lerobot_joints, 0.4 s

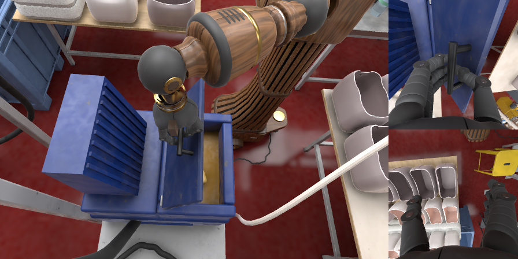R joints -6 144 117 -41 63 107, 436 -370 1369, 0 0 -100, 0 100 0, 126, tips 0 -75 145, 23 74 147, 0 74 147, -23 74 147. L joints -31 130 45 133 -99 -34, 453 718 1439, -17 3 -99, -99 0 17, 0, tips 0 5 141, 23 -6 144, 0 -7 145, -23 -6 145. Torso joints 939. Camera 457 952 1980, -5 -41 -91, -100 -3 7
{"right_j1.pos": -5.6, "right_j2.pos": 144.3, "right_j3.pos": 117.4, "right_j4.pos": -40.6, "right_j5.pos": 62.7, "right_j6.pos": 107.5, "right_grip.pos": 100, "right_thumb_x.pos": 0.0, "right_thumb_y.pos": -75.3, "right_thumb_z.pos": 145.1, "right_index_x.pos": 23.0, "right_index_y.pos": 73.6, "right_index_z.pos": 146.7, "right_middle_x.pos": 0.0, "right_middle_y.pos": 73.6, "right_middle_z.pos": 146.7, "right_ring_x.pos": -23.0, "right_ring_y.pos": 73.6, "right_ring_z.pos": 146.7, "left_j1.pos": -31.0, "left_j2.pos": 130.5, "left_j3.pos": 44.8, "left_j4.pos": 132.5, "left_j5.pos": -99.0, "left_j6.pos": -33.5, "left_grip.pos": 0, "left_thumb_x.pos": 0.0, "left_thumb_y.pos": 5.4, "left_thumb_z.pos": 141.4, "left_index_x.pos": 23.0, "left_index_y.pos": -6.4, "left_index_z.pos": 144.0, "left_middle_x.pos": 0.0, "left_middle_y.pos": -6.6, "left_middle_z.pos": 145.2, "left_ring_x.pos": -23.0, "left_ring_y.pos": -6.4, "left_ring_z.pos": 144.6, "t1.pos": 938.6}

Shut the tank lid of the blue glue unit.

{"right_j1.pos": -5.4, "right_j2.pos": 144.3, "right_j3.pos": 117.6, "right_j4.pos": -40.7, "right_j5.pos": 62.7, "right_j6.pos": 107.7, "right_grip.pos": 100, "right_thumb_x.pos": 0.0, "right_thumb_y.pos": -75.3, "right_thumb_z.pos": 145.1, "right_index_x.pos": 23.0, "right_index_y.pos": 73.6, "right_index_z.pos": 146.8, "right_middle_x.pos": 0.0, "right_middle_y.pos": 73.6, "right_middle_z.pos": 146.8, "right_ring_x.pos": -23.0, "right_ring_y.pos": 73.6, "right_ring_z.pos": 146.8, "left_j1.pos": -25.2, "left_j2.pos": 126.0, "left_j3.pos": 53.8, "left_j4.pos": 122.5, "left_j5.pos": -103.2, "left_j6.pos": -30.0, "left_grip.pos": 0, "left_thumb_x.pos": 0.0, "left_thumb_y.pos": 11.1, "left_thumb_z.pos": 145.1, "left_index_x.pos": 23.0, "left_index_y.pos": -9.2, "left_index_z.pos": 147.2, "left_middle_x.pos": 0.0, "left_middle_y.pos": -9.3, "left_middle_z.pos": 147.0, "left_ring_x.pos": -23.0, "left_ring_y.pos": -9.9, "left_ring_z.pos": 146.9, "t1.pos": 938.7}
